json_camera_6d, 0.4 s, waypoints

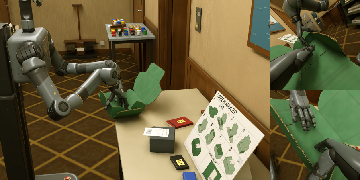R -117 108 1860, -25 96 14, 77 11 63, 96, tips 17 -13 122, 29 106 124, 6 105 124, -18 107 121. L -119 70 2080, 7 98 18, -23 -16 96, 19, tips 58 -103 74, 33 -142 97, 6 -135 117, -22 -144 96. Base. Camera 1605, -2 -93 -36
{"right": {"position": [-0.117, 0.108, 1.860], "rotation": [-0.590, -0.271, 0.760, 0.766, 0.109, 0.633], "gripper": 0.096, "thumb": [0.017, -0.013, 0.122], "index": [0.029, 0.106, 0.124], "middle": [0.006, 0.105, 0.124], "ring": [-0.018, 0.107, 0.121]}, "left": {"position": [-0.119, 0.070, 2.080], "rotation": [-0.972, 0.107, -0.211, -0.226, -0.159, 0.961], "gripper": 0.019, "thumb": [0.058, -0.103, 0.074], "index": [0.033, -0.142, 0.097], "middle": [0.006, -0.135, 0.117], "ring": [-0.022, -0.144, 0.096]}, "base": [0.000, 0.000, 0.000]}

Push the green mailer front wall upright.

{"right": {"position": [-0.121, 0.122, 1.861], "rotation": [-0.588, -0.279, 0.759, 0.750, 0.161, 0.641], "gripper": 0.096, "thumb": [0.017, -0.011, 0.123], "index": [0.029, 0.106, 0.124], "middle": [0.006, 0.110, 0.126], "ring": [-0.018, 0.107, 0.121]}, "left": {"position": [-0.168, 0.036, 2.150], "rotation": [-0.935, 0.146, -0.324, -0.347, -0.173, 0.922], "gripper": 0.027, "thumb": [0.058, -0.103, 0.074], "index": [0.033, -0.142, 0.097], "middle": [0.006, -0.150, 0.104], "ring": [-0.022, -0.144, 0.097]}, "base": [0.000, 0.000, 0.000]}
